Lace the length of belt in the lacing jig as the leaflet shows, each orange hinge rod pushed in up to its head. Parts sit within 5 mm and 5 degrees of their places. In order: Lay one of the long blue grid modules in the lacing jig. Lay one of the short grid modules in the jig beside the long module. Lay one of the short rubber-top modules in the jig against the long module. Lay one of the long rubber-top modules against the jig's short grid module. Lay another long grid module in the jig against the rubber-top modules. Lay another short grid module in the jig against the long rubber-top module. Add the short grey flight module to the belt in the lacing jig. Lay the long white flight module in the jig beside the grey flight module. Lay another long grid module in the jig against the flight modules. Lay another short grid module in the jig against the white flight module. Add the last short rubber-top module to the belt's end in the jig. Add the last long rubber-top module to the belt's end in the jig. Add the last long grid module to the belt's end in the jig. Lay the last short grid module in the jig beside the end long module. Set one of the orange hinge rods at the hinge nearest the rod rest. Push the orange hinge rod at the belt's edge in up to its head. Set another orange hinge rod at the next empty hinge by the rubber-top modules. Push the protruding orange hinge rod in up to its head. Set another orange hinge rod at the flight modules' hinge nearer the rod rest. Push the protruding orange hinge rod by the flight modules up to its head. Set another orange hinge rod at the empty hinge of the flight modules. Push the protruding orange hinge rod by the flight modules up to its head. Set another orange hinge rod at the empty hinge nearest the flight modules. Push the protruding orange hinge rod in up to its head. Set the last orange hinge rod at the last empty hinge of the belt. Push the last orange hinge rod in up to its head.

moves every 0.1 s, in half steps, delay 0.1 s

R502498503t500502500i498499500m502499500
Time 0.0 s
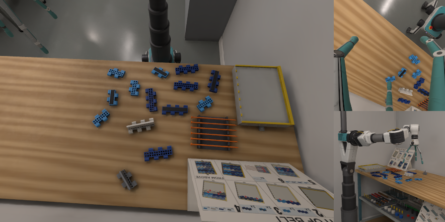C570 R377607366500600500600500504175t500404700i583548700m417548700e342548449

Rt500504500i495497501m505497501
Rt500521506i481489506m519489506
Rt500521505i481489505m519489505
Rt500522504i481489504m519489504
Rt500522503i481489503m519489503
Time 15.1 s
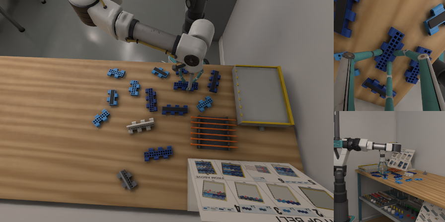C570 R523667345499600499513501599029t500473699i516509700m484509700e439581369

Rt500500501i495497500m501500500
Rt500504499i494497498m506497498
Rt500509497i489494495m512494495
Rt500514496i484491493m517490493
hold
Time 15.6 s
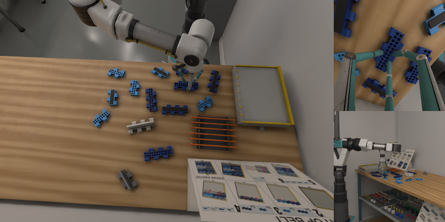C570 R523667345499600499513501599024t500476699i513508700m486508700e439581369

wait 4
R502494503
R502474503
R504446502
R515416496
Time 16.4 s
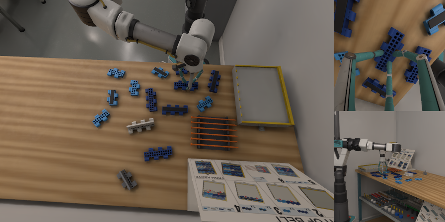C570 R523666345499600499513501599024t500476699i513508700m486508699e439581369

R531398488
R566410473500498500500
R594436461
R615468452500498500500e612560426
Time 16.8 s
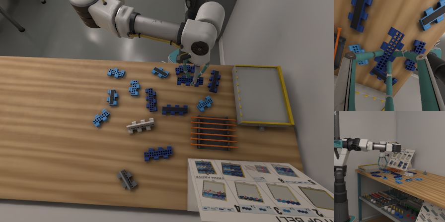C570 R528651342500600499513501599024t500476699i513508700m487508699e443582365

R624484447500498500500e625552428
R627494447
R627496447
R627498447499498498500
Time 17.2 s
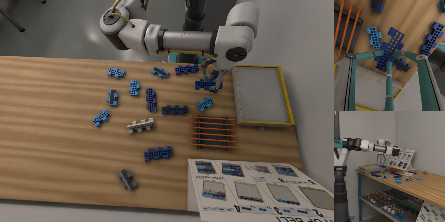C570 R548647333499600500511500599024t500476699i513508700m487508699e464592352

R625498448499496498500e622506461
R625498448e619488466
R624496447497496500500
R626496446
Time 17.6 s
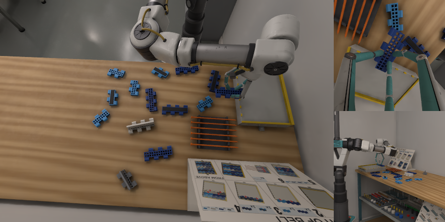C570 R570647323500600500509500600024t500476699i513508700m486508699e487595345

R627496447
R627496447497498500500
R624496447
R622496448499498498500
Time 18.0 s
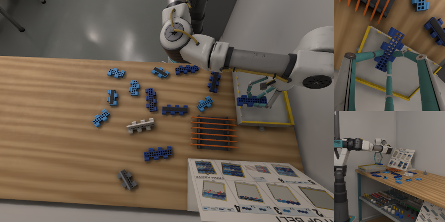C570 R592647313499600500508500600024t500476699i513508700m487508699e510592342

R618500449498498497500
R597508461
R566518473496498498500
R533516487
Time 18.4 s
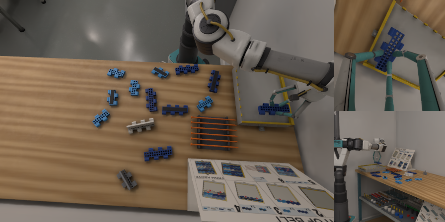C570 R610647305499600500507500600024t500476699i513508700m487508699e533587344

R513508494
hold
hold
hold
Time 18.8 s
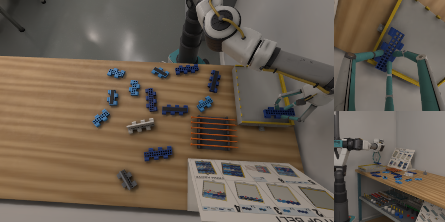C570 R617650302500600499506501600023t500476699i513508700m487508699e538587346

R500510500498500501500t500509497i487492494m513492495
R500524497500500503500t500508498i489493496m511493496
R502530496t500506498i491494496m510494496
R505528496500500503500t500506499i492495497m509495497
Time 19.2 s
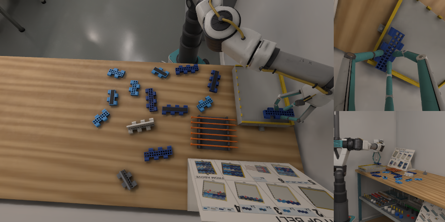C570 R617652301499600499506501600024t500476699i513507699m486507699e539587346

R505520496t500506499m508496497
R503514498t500505499i492496497m507496498
Rm506496498
R501502502i492496497
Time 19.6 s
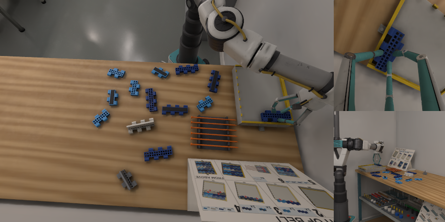C570 R617656300498600499506501600025t500475699i514508699m487508699e541588347

hold
Rm505496498
Ri493496497
Rt500497500i502501500m498501500
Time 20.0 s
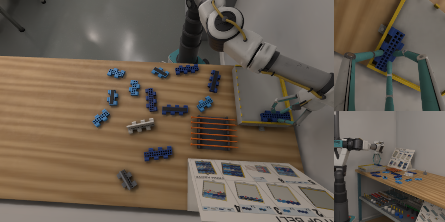C570 R617657300498600499506501600025t500475699i514508699m487508699e541588347

hold
Ri503501500
Rm498501500
Rm498501500
Rt500501500i499500500
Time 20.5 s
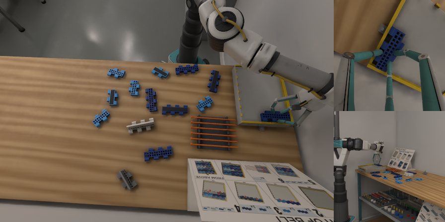C570 R617657300498600499506501600031t500472699i518510699m484510699e542588347

Rt500499500i499500500
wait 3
R500474503
R494452505
R462448513500492500500
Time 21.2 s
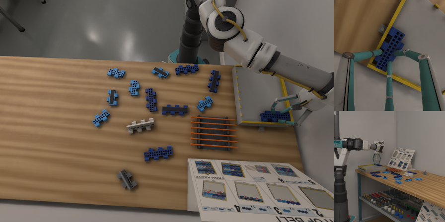C570 R617655300498600499506501600032t500471699i517510699m483510699e541588347

R421462522500482500500
R384482528500476500500
R370490532502472499500
R367496535502470499500
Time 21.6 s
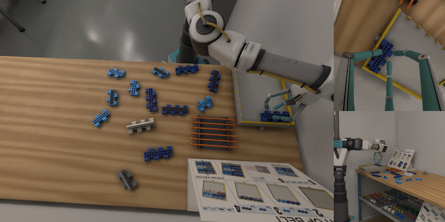C570 R604649303499600498496502600032t500471699i517510699m483510699e528588343

R369496535503470500500
R371498537501470502500
R371498537501470502500
R369498535503470500500
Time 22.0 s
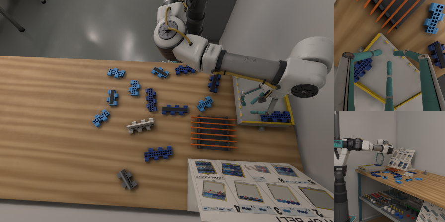C570 R581649309500600498478502598032t500471699i517510699m483510699e502591342

R368496534503472500500
R368496534503472500500
R371498534501472502500
R374506534501472502500
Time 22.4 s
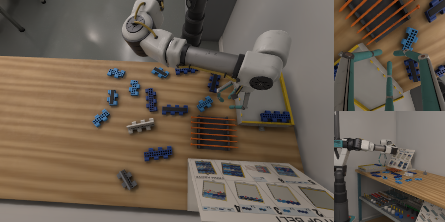C570 R558649314500600498462502592032t500471699i517510699m483510699e479590346

R386516530502474499500
R418534522502480499500
R454546513
R485538507
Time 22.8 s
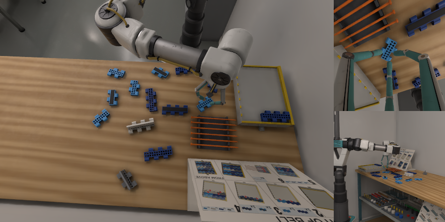C570 R541652318501600499450502587032t500471699i517510699m483510699e459587354

R498520504
hold
hold
hold
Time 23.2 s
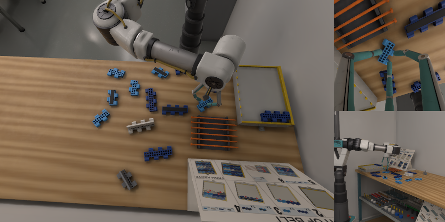C570 R539657319501600499448501586032t500471699i517510699m483510699e457588356

R498518501
R498538501
R498550501
R498544501
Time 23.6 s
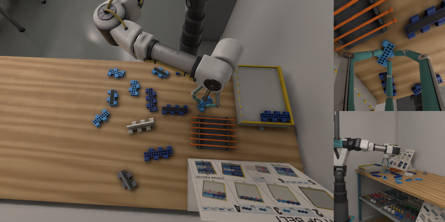C570 R539660319501600499449501586032t500471699i517510699m483510699e457589356

R500526503
R500510503
hold
hold
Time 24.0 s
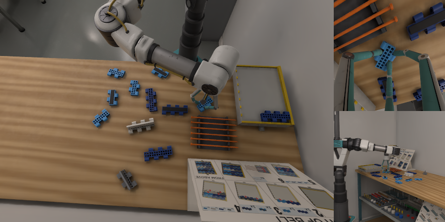C570 R539666319501600499449501586032t500471699i517510699m483510699e457590356

Rt500502500i498499500m502498500
R500498503t500504500i496498500m504497500
Ri496498500
Rt500499500i496498500m501500500
Rt500503499i495497498m505497498
R501494502t500508498i490494496m511494496
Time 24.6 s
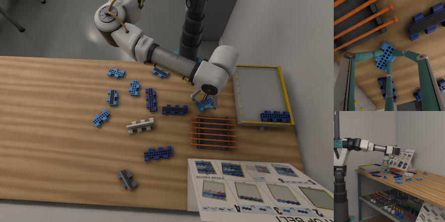C570 R539666319501600499449501586027t500474699i514508700m485508700e457590356

R501476502t500513497i485491494m516491494
R504450502i485492494m516492494
R514420499500504503500t500511497
R529402495500510503500t500510497
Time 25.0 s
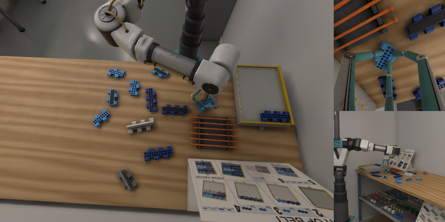C570 R539665319501600499449501586024t500475699i513507699m486507699e457590356

R562412484501522502500i485492494
R590434474500532500500
R612464467500540500500
R619482463500542500500
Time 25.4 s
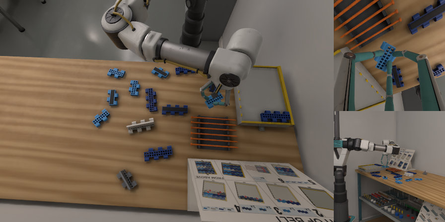C570 R547649316500600500458500591024t500476698i513508699m487508699e466589351

R621494462500544500500
R619496463498544501500
R619496463498544501500
R613498466497542500500
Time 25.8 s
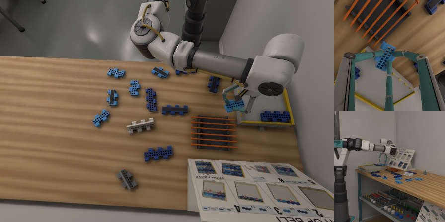C570 R567647309500600500483500598024t500476698i513508699m487508699e488591344

R591510473497534500500
R563518483497524500500
R532518492
R513508497
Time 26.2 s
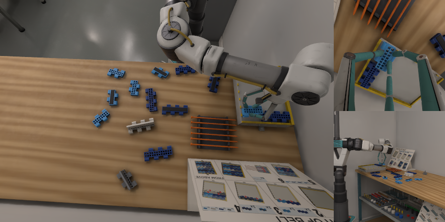C570 R584649303499600500504500600024t500476698i513508699m487508699e506592342

hold
R500498503499500498500i484493494m516492494
hold
Rt500508498i486494495m514493495
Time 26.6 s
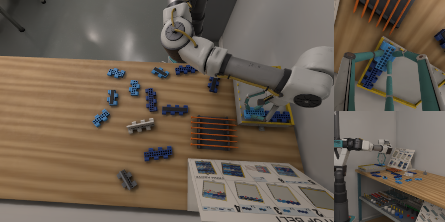C570 R586650303499600499506501600024t500476698i513508699m487508699e507592342

R498504501500502497500t500506499i489495496m512495496
R500512500502502496500t500505499i490496496m510496496
R500518500502502496500t500504499i491497497m509496497
R503516500t500504499i492497497m509497497
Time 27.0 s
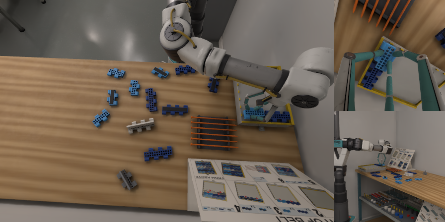C570 R586651302501600500507500600024t500476699i513508699m486508699e506593342

R507510502t500503500i493497498m508497498
R510504502
R507504502i493498498m507497498
R504506502t500503499i494498498
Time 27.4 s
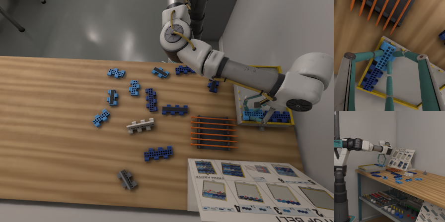C570 R587654302502600500507499600025t500475699i514508699m486508699e507594342

R500510503
R500510503t500502499
R500506503
hold
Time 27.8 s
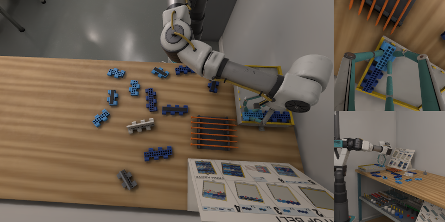C570 R587656302502600500507500600025t500475699i514509699m486509699e507595342

hold
hold
Rt500497500i502501500m498501500
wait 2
Ri501501500m499501500
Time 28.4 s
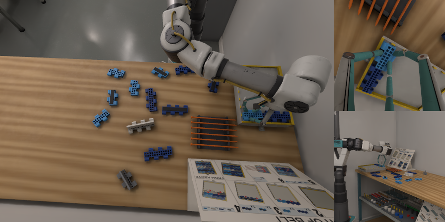C570 R587656302502600500507500600030t500472699i516509699m485509699e507595342

hold
Rm499500500
Rt500499501
Rm499500500
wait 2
R498472504
R492450509
R461448528
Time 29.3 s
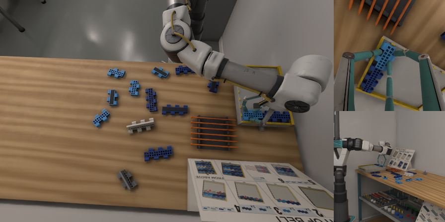C570 R587656302501600500507500600032t500471700i517510699m483510700e507595342

R426468552
R396486568i501500500
R386494576
R385496577
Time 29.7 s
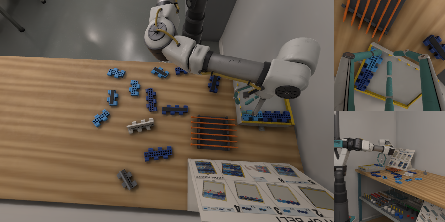C570 R574649310502600499507500600033t500471700i517510699m483510700e495593343

R388498577
R386498578
R388498577
R386496576501502502500
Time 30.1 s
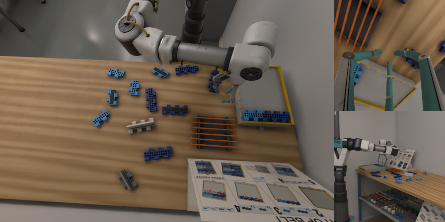C570 R555649323502600499507501600033t500471700i517510699m483510700e472593349

R386498576501506502500
R388496577501510502500
R388498577503514500500
R388498577501518502500
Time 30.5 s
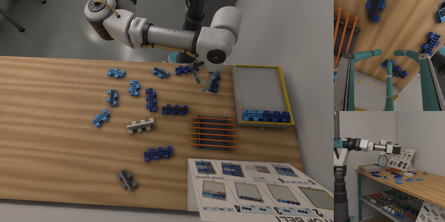C570 R535649336502600499511501599033t500471700i517510699m483510700e451586359

R386498576501524502500
R388496577501530502500
R388496577501534502500e409398624
R388496577501538502500
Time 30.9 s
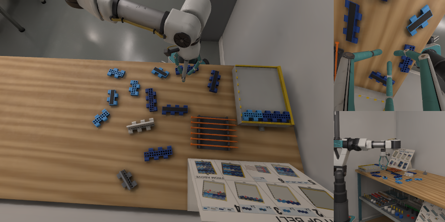C570 R515649349501600499526501597033t500471700i517510699m483510700e433571376

R388498577501542502500
R391506575501542502500
R401516569501540502500
R429534549501528502500
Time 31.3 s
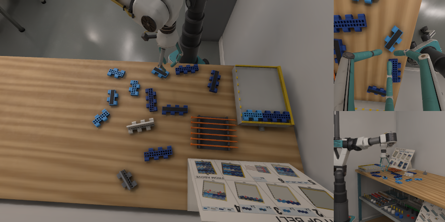C570 R496650361500600499548501588033t500471700i518510699m483510700e421554399

R461546528
R486540511501506502500
hold
hold
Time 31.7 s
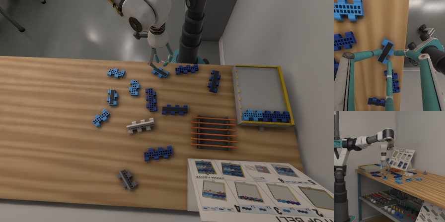C570 R488657366499600499557501582033t500471700i518510699m483510700e419548409

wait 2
R501498502
hold
R501498502
R503498500
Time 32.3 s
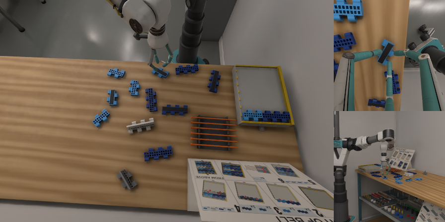C570 R488657366499600500557501582033t500471700i518510699m483510700e419548408

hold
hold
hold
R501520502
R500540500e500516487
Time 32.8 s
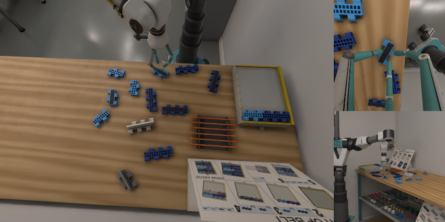C570 R488657366499600500557501582033t500471700i518510699m483510700e419548408

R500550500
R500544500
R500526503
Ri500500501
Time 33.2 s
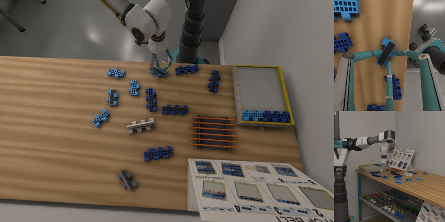C570 R488664366499600500557501582032t500471699i517510699m483510699e420551405

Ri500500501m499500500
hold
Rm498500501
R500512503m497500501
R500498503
